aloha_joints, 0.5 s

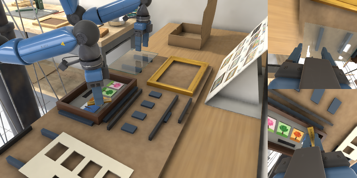R joints -18 11 97 0 -105 -21, 494 -85 81, 6 1 -100, 62 -78 3, 17. L joints 29 7 102 4 -111 -28, 421 390 79, 0 -8 -100, 0 -100 8, 69. Torso joints 784. Base. Camera 885 -563 515, -40 74 -55, 88 47 -2
[0.511, 0.116, 1.788, 0.072, -1.941, -0.490, 0.73, -0.308, 0.198, 1.691, -0.006, -1.828, -0.368, 0.18, 0.784, 0.000, 0.000, 0.000]

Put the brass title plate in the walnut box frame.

[0.510, 0.117, 1.787, 0.072, -1.940, -0.489, 0.73, -0.584, 0.034, 1.887, -0.039, -1.827, -0.870, 0.11, 0.784, 0.000, 0.000, 0.000]
